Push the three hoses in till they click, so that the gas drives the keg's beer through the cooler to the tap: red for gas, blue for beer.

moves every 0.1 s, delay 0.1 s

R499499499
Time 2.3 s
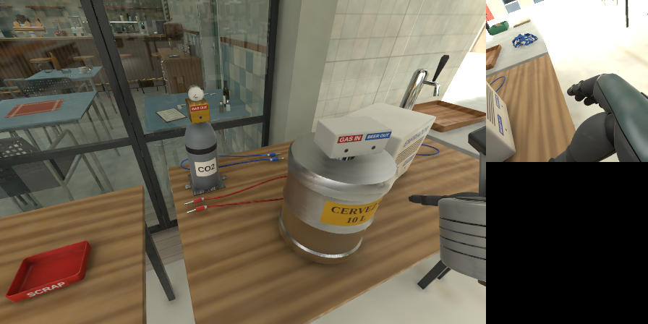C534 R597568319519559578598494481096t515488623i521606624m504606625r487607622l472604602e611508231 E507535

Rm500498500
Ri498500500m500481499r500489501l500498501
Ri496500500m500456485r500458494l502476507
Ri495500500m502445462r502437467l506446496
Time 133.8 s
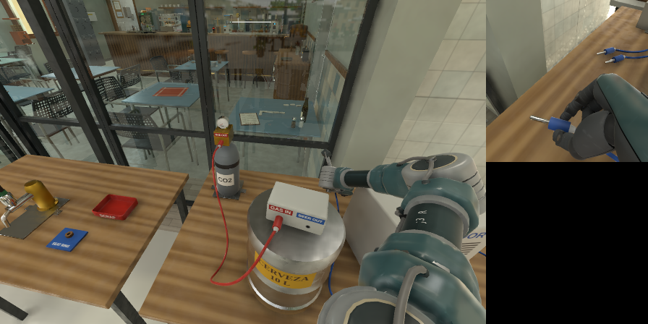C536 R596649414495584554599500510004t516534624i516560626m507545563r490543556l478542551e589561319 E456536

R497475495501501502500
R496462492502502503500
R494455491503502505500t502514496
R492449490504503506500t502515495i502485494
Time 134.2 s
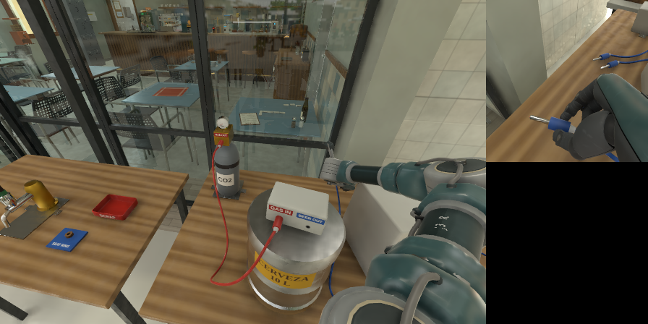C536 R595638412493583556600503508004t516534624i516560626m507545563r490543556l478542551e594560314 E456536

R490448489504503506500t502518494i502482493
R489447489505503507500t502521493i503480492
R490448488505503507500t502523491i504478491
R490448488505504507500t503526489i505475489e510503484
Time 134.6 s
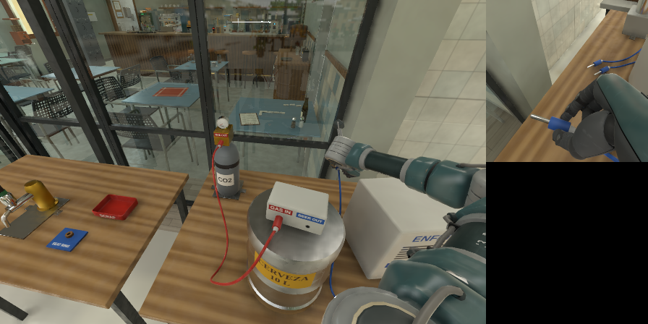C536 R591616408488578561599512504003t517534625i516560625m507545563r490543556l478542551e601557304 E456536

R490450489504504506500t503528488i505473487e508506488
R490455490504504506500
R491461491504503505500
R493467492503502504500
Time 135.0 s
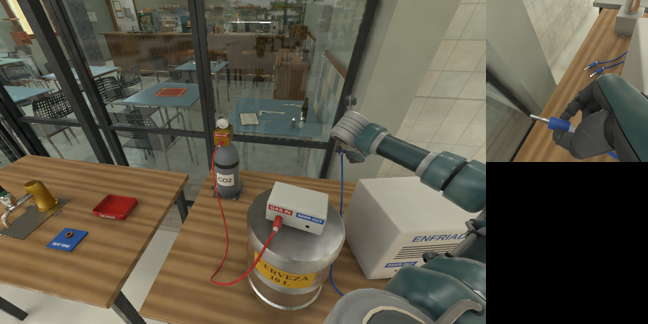C536 R586594404484573567598522500003t517535624i517560625m507545563r490543556l478542551e605559297 E456536

R494473493503502504500
R496484496
R498494498
hold
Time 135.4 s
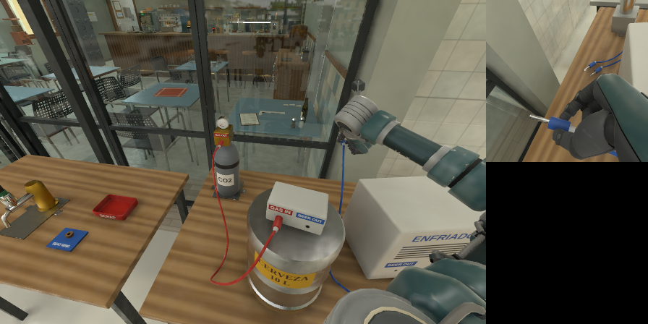C536 R585587402483570569597525498003t517535624i517560625m507545563r490543556l478542551e605558296 E456536

Rt503520493i503479492
Rt502512496i501487495r500500499
R499499499
R499499500t502513496i499486495
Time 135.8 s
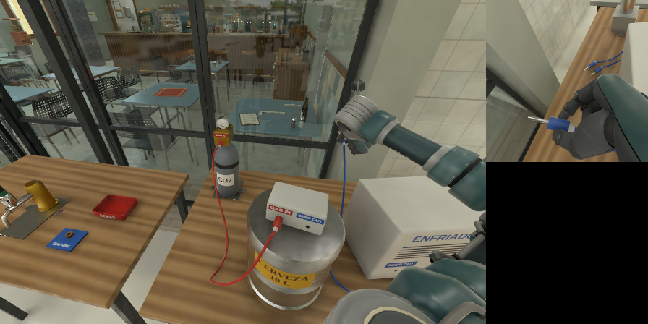C536 R585587402483570569597525498004t517534625i516560625m507545563r490543555l478542551e605558296 E456536

R498499500i501487496
hold
hold
hold
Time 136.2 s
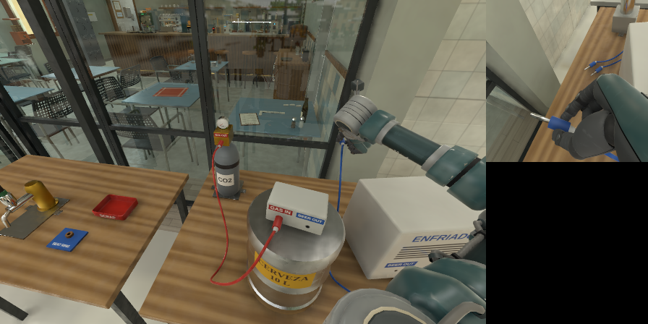C536 R584587403483570569597525498004t517534625i515560626m507545563r490543555l478542551e605558297 E456536

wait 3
B499502499
B495510498
B490521495
B485532492
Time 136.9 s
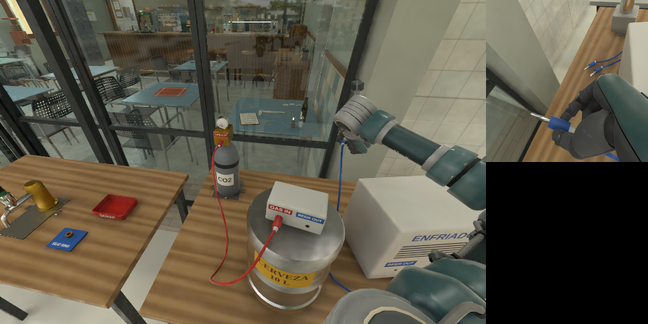C536 R584588402483571569597525498004t517534625i515560626m507545563r490543555l478542551e604558293 E456536

B481542489
B478550487
B475556486
B474559485
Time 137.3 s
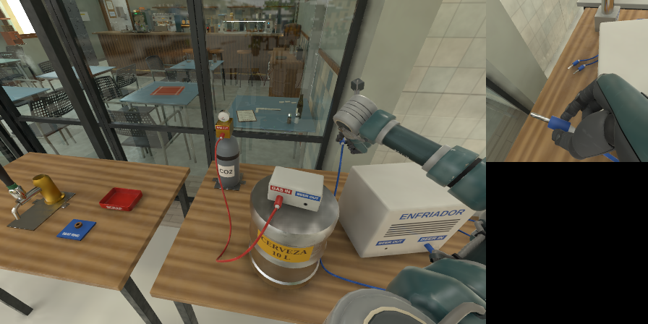C536 R584587402483570569597525498004t517534625i515560626m507545563r490543555l478542551e605558296 E456536

R500500500 B473561484
B473562484
B473560485
B475556486
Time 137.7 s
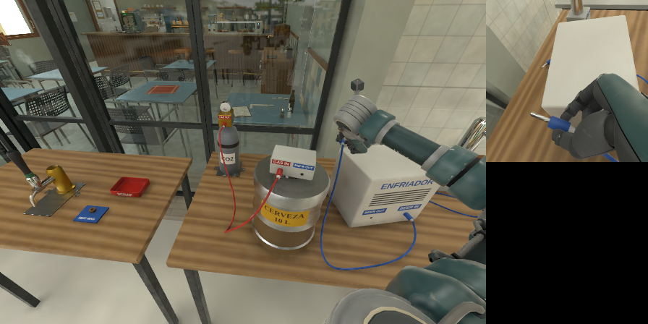C536 R584587403483570569597525499004t518534625i515560626m507545563r490543555l478542551e605558297 E456536

B478549487
Rt500513496i502486495 B481542489
B485532492
B490522495
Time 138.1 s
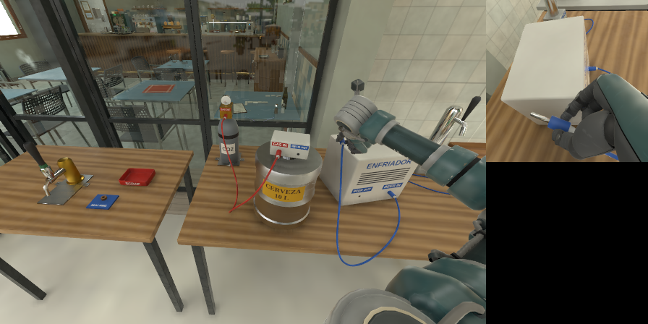C536 R585587403483570569597525499004t517534625i515560625m507545563r490543555l478542551e605558296 E456536

B495511497
hold
hold
hold
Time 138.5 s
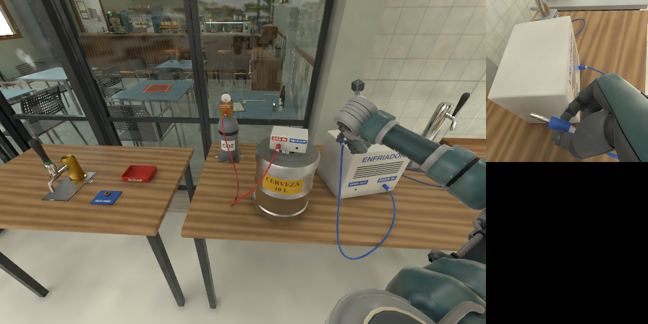C536 R585587403483570569597525499004t517534625i516560625m507545563r490543555l478542551e605558298 E456536

hold
hold
hold
hold
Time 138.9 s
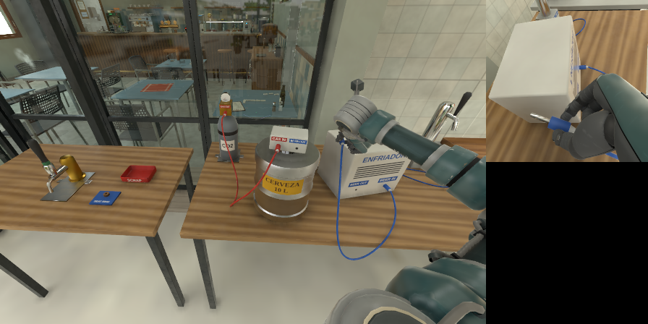C536 R584587403483570569597525499004t517534625i516560625m507545563r490543555l478542551e605558297 E456536

hold
hold
hold
hold
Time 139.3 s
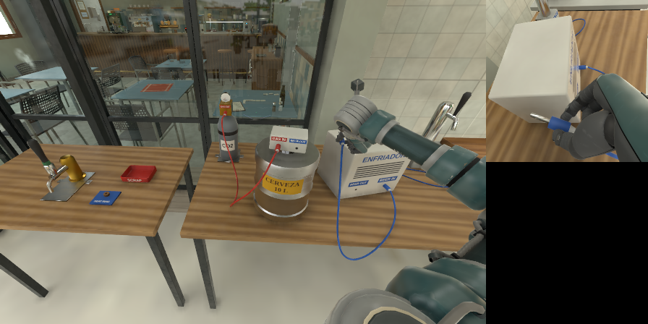C536 R584587403483570569597525499004t517534625i516560625m507545563r490543555l478542551e605558297 E456536

R497503492503500502500
R495507483506499504500
R491509470508500508500
R486509461508502511500t501514496i502485495e512509465
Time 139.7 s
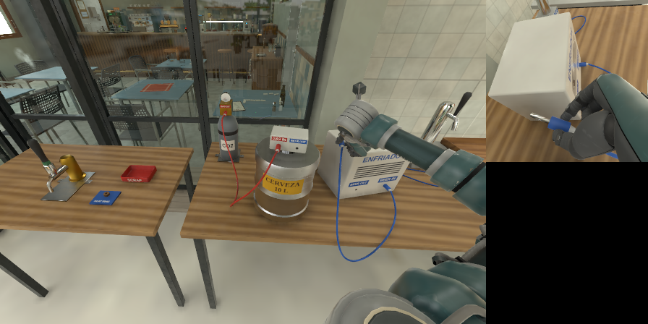C536 R583589398480566573596529500004t517534625i516560625m507545563r490543555l478542551e608559289 E456536

R480507456503504514500e509510470
R474503457498505515500t501517494i503482493e506509478
R468498461494505514500t502520493i504479492e502505491
R462494466491505513500t502523491i504477490e500504503
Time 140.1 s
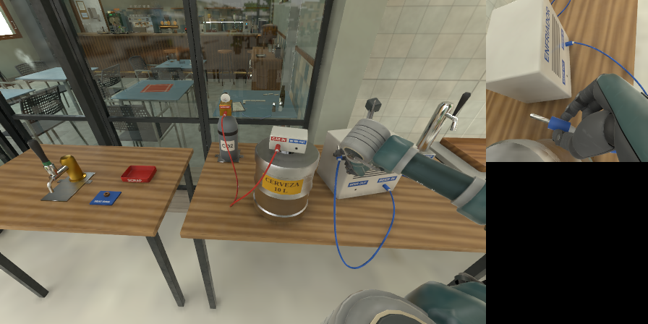C536 R576591383473559576589545497004t517534625i516560625m507545563r490543555l478542551e611562281 E456536

R459493473490503511500t503525490i505474488e496501515
R457493479491501509500t504528489i502472486e494500521
R459493486492500507500t508527489i499472486e492499526
R462494490493499506500t510528488i504473487e491497526
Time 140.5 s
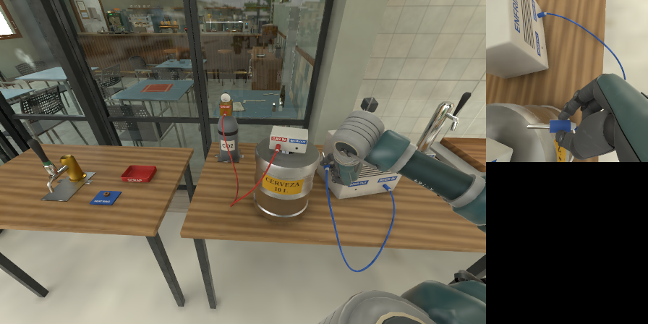C536 R560589371467563571581557486003t512534624i517559625m507545563r490543555l478542551e610563285 E456536

R466497495495499505500e490497525
R470498500496499503500t507526490i503477490e491499524
R477500506497498502500t505517494i501484494e492498520
R484501509t505513496i500487495e494498514
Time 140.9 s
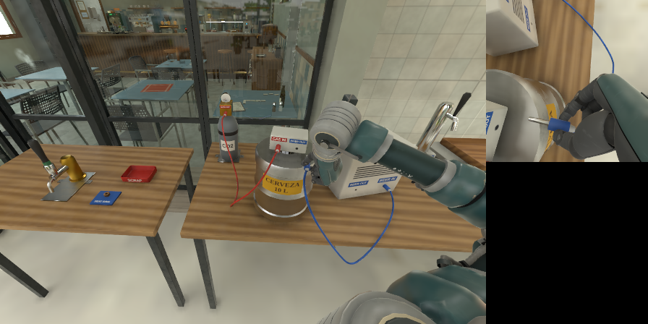C536 R545587369462566565577561482003t516534625i520559625m507545563r490543555l478542551e605561298 E456536

R492501506i499487495
Ri501488496
hold
R500499499
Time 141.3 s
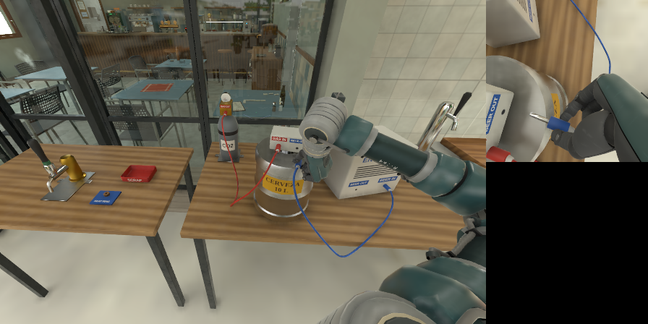C536 R542588371461566564577562483004t518533625i516560625m507545563r490543555l478542551e604561300 E456536

hold
Rt501514496
R499499500
R500499506499496500500
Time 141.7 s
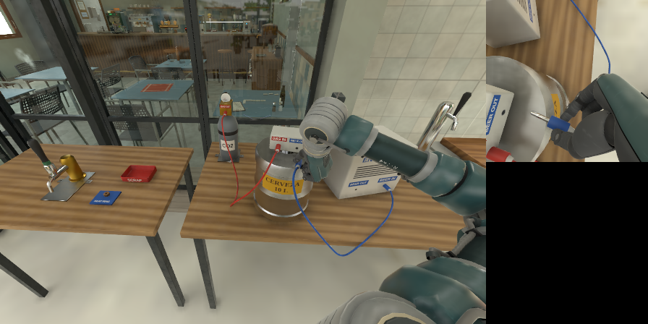C536 R542588371461566564577562483004t519533625i516560625m507545563r490543555l478542551e604561300 E456536

R500499514499492501500
R500500518499492501500
R500500516499493500500
R500499509
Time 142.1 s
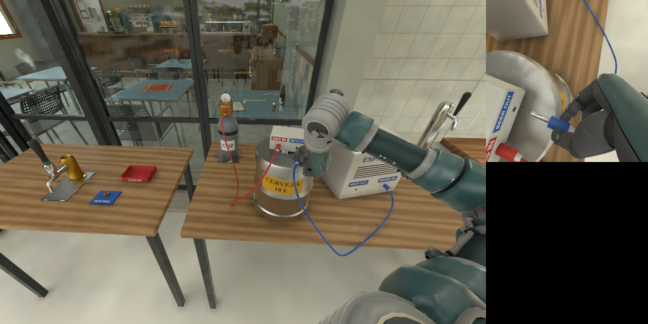C536 R542588376455567560577562488004t518534625i516560625m507545563r490543555l478542551e603561301 E456536

hold
hold
hold
hold
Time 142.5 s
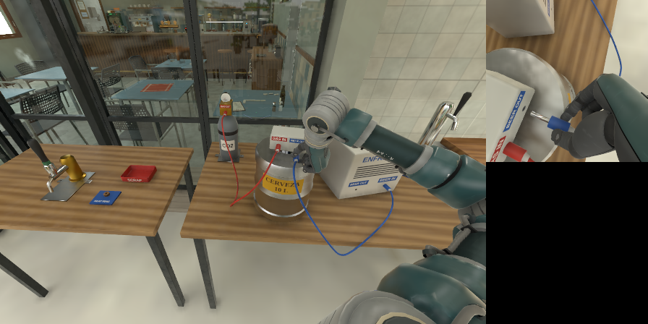C536 R542588378453567558578562491004t518534625i516560625m507545563r490543555l478542551e603561301 E456536

hold
R501499503499501500500t500513496i502487495
R502499507499502500500
R502499509
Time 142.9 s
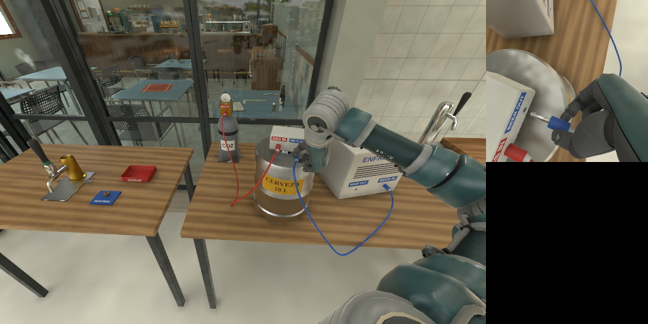C536 R542588380454567558578562489004t517534625i516560625m507545563r490543555l478542551e602560302 E456536

R501499508
hold
R500499501
hold
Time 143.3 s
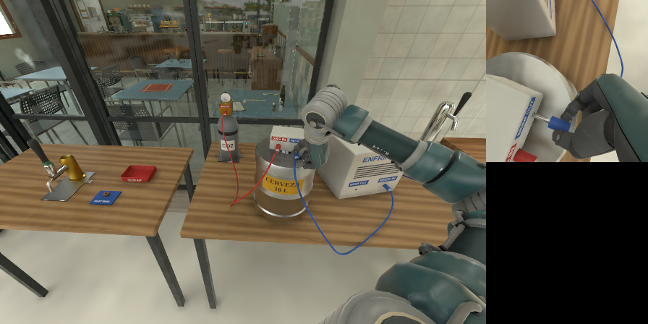C536 R543588383454568558578562489004t517534625i516560625m507545563r490543555l478542551e602560303 E456536

R499499499
Rt502515495i503484494
R499499501t502517494i503483493
R500499503i503482493
R500499505
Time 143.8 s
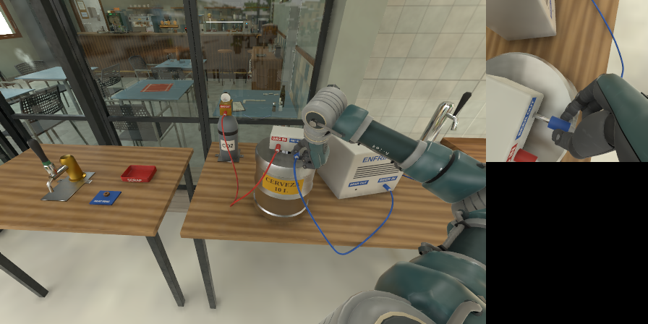C536 R543588383454568558578562489004t517534625i516560625m507545563r490543555l478542551e601560304 E456536

R501498506
R501498507
R501498508t503521492i504479491
R501499507t504525490i505475489
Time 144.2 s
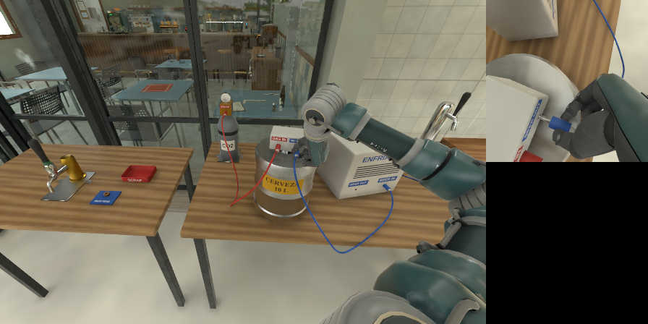C536 R543588385454568558578562489003t516534625i516560625m507545563r490543555l478542551e601560305 E456536

Rt505528488i505472487
Rt506531486i506469484
Rt507534484i507466482
Rt507535482i507464480
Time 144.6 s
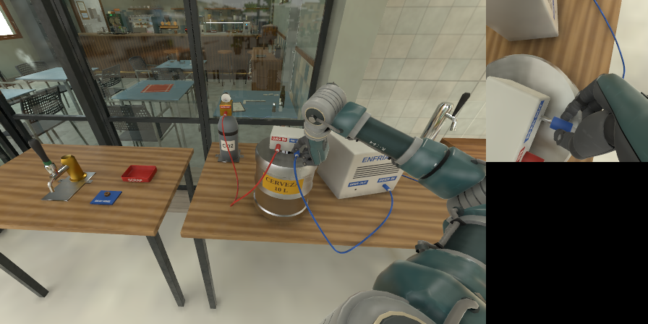C535 R544588386454568557578562488003t515535624i516560625m507545563r490543555l478542551e601560306 E456536

hold
R498500500
R496501495i508465481
R496501495
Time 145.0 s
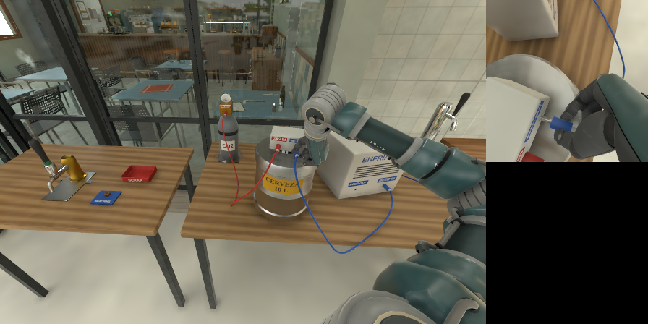C536 R544588386454568558578562488002t516535624i516560625m507545563r490543555l478542551e601560306 E456536

R498500497500500500500
R499499500
R501499503t505528488i506470486
R502499506t504521492i504477490m500501499
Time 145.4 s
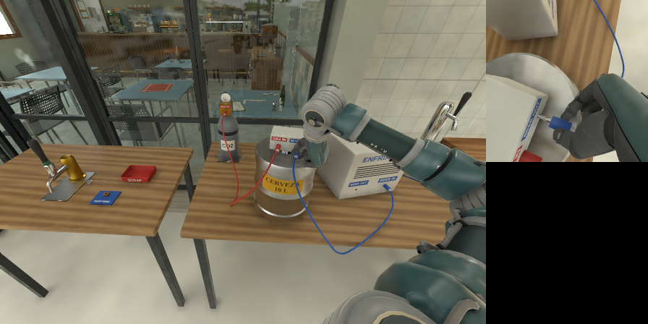C536 R543588385454568558577562488002t517535624i516560625m507545563r490543555l478542551e601560305 E456536

R502499507t504525490i505473488
R502499508t505528488i504469485
R501499507t506532485i503466482m500500501
R499499504t508536482i506465480
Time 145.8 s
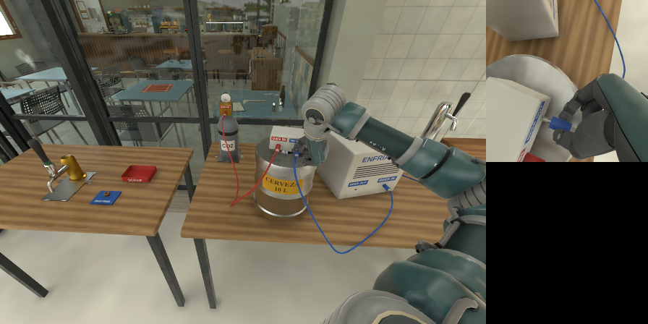C536 R544588387454568558577562488003t516534625i517560625m507546562r490543555l478542551e601560306 E456536

R498499502i507466481
R497499502
hold
R498499502
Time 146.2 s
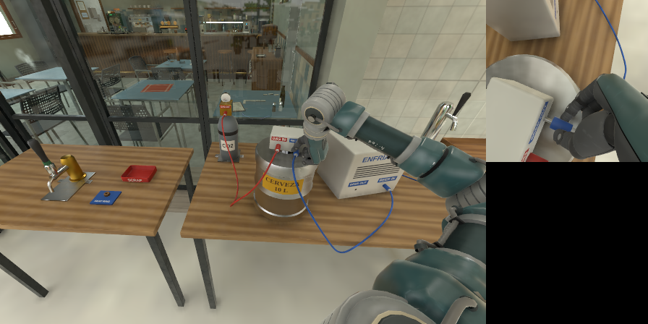C536 R543588387454568558577562488003t516535625i516559625m507546563r490543555l478542551e600559306 E456536

hold
R499499502
hold
R500500502
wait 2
R499500500t506528488i505473488
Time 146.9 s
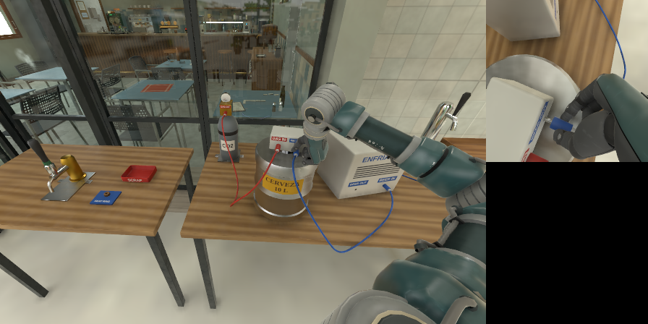C536 R543588387454568558577562488003t516535624i516559625m507546563r490543555l478542551e600559306 E456536

R500500499t502510497i501490497
Rt500499500i500501500
R499499498t500499500
R497499493t501499500i500501500
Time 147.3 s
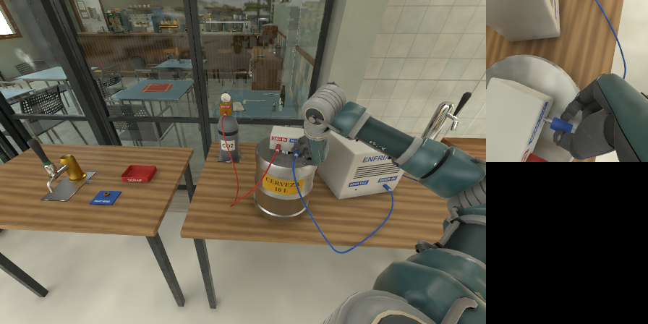C536 R544588387454568558577562488006t515533625i516562625m507546563r490543555l478542551e600559305 E456536

R496499488t501498500i500501500e501505496
R495498486t500497500i500502500e503504496
R496498487i500502499e503502495
R497499491i500501499
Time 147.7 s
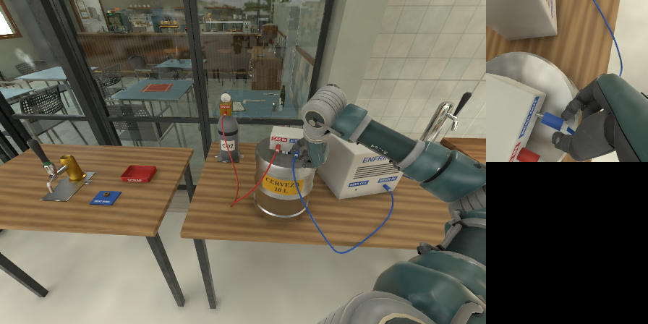C536 R542588383454568558577562489010t516530625i516564626m507546563r490543555l478542551e601560304 E456536

Rt500498500m500500502r500499502l500499501
Ri500499501m500498507r500498506l501497503
R500500499t499499500m500498507r500499504l500499504
Rt499504499i499500500m500499509r500498508l501499508
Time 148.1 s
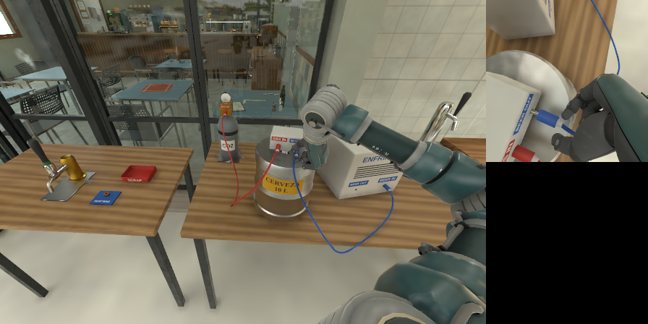C536 R542588381454568558577562488011t516528625i516565625m507544567r490542559l478540553e602561304 E456536

Rt499506500i500495500
R500500499t500506500i500495500
R500501499t500504500
Rt500505500i501494500
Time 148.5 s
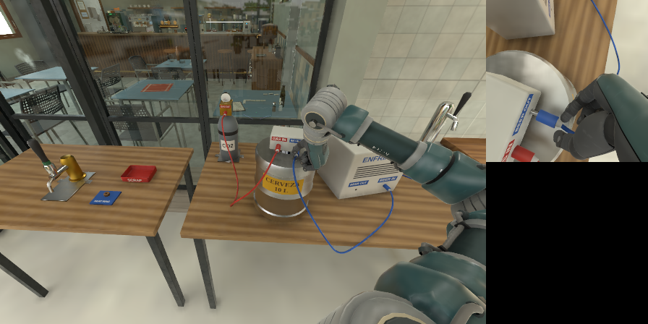C536 R542588381454568558577562488003t515534625i515560626m507544574r490540566l479539560e602561304 E456536

Rt500505500i501494500
Rt500505500i500499500
Rt500506499
R499499499t500508499
Ri500497499
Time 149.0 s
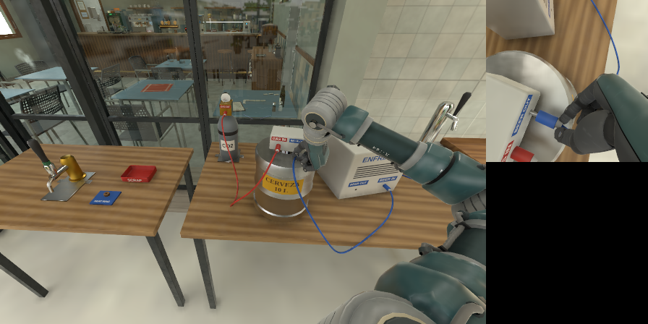C536 R542588381454568558577562488000t515538625i516559626m507544574r490540566l479539560e602561303 E456536

Rt502514495i503484495m500500498r500500499l500500499
R501500503t503524489i505473489m500500497r500500497l500500497
R502500507t505535481i508464481m500500497
R502499510t505536481i507464480m500500497r500500497l501500497
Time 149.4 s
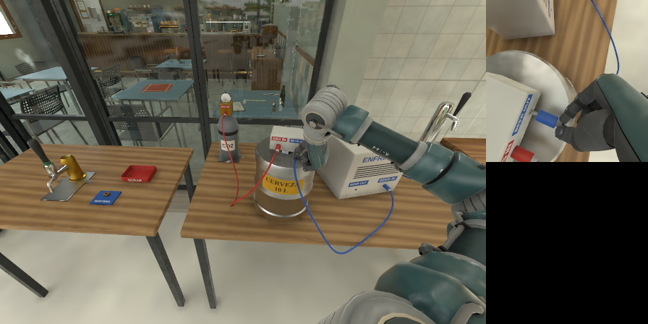C536 R542588382454568558577562488000t515540625i516558626m507544573r490540564l479539559e602561304 E456536

R503499513m500500497r500500497l501501498
R503499516m500500497l501501498
R503499518m500500497r500500497l500500498
Rm500500497l500500498
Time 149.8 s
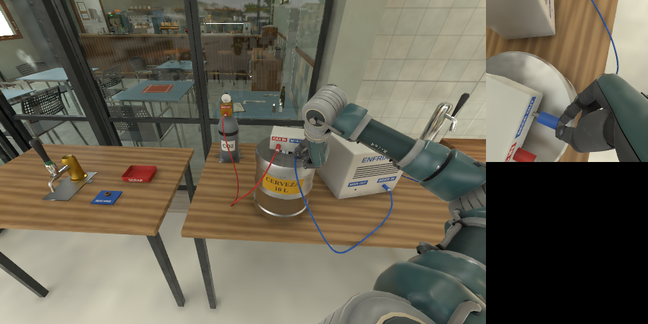C535 R543588385454568556578562488000t514540625i516557626m507544569r490540561l479540555e601560307 E456536

Rm500500497r500501497l500500498
Rm500500497l500501498
R501499507m500500497l500501498
Rm500501498r499501499
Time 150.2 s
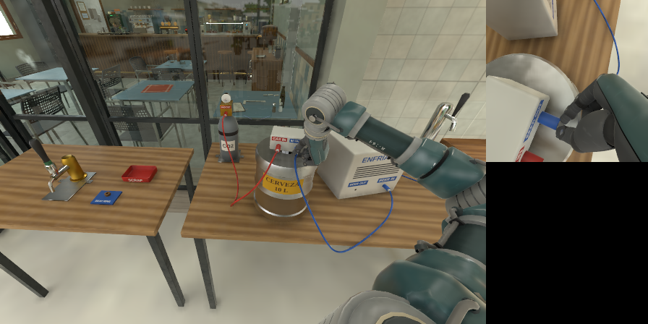C535 R544588386454568557577562488000t514540625i516557626m507544565r491541558l479540553e601560307 E456536

Rl500501499
Rr499501499
Rr500501499
R502500509r500502499
R504501511
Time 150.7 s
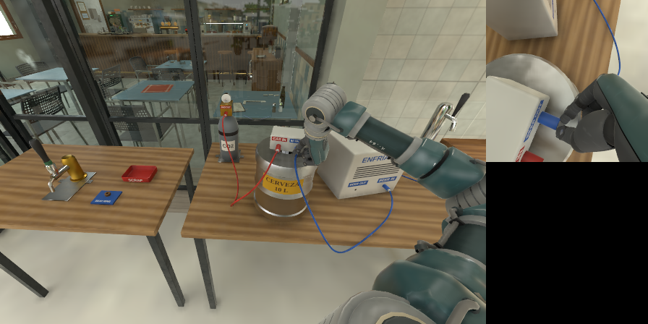C535 R544588387454568557577562488000t514540625i516557626m507545563r490542556l478542551e601560307 E456536

R504501512
R504501512
hold
hold
R502501508
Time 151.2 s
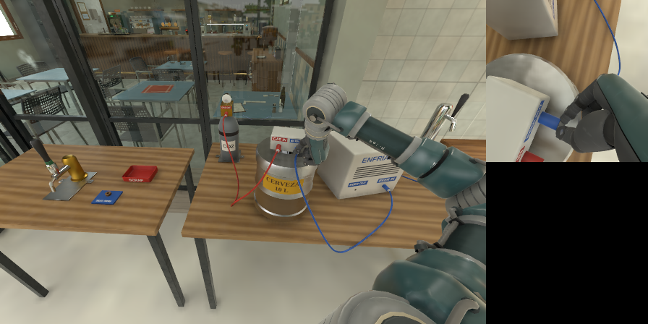C535 R544588388454568556577562488000t514540625i516557626m507545563r490543556l478542551e601560308 E456536

R501501504
R500500500
R499500497
hold
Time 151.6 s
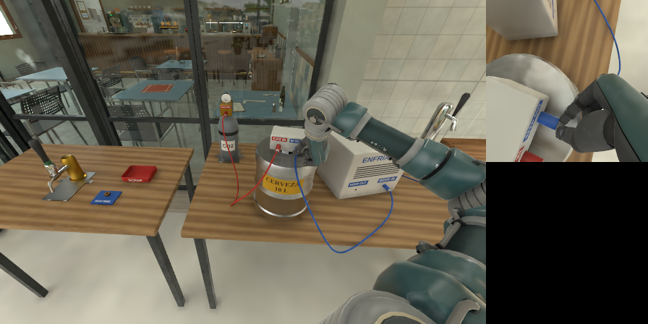C536 R544588385454568557577562488000t514540625i516557626m507545563r490543556l478542551e601560306 E456536

R499499498
Rt505534482i506467482
Rt505531485i506470485
Rt504528487i505472487r500500501
Rt503519492i503481492m500500502r500499502l500500501
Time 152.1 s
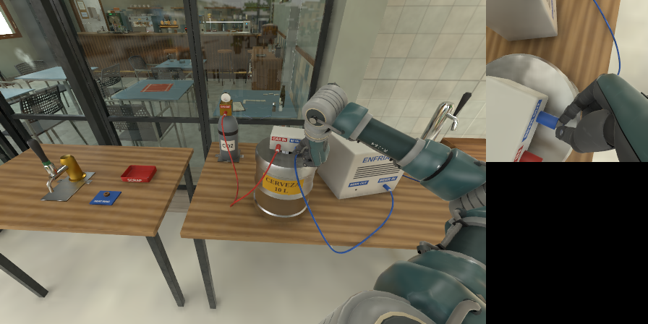C536 R543588384454568558577562488000t514539625i516557626m507545563r490543556l478542551e601560304 E456536

R500500499t502501497i501497497m500497505r500499503l501498505
Rt501489499i499508499m499499507r500498508
Rt501488500i499511500m499500504r500498507l500499503
Rt501488501i499511501m500500502l500500502
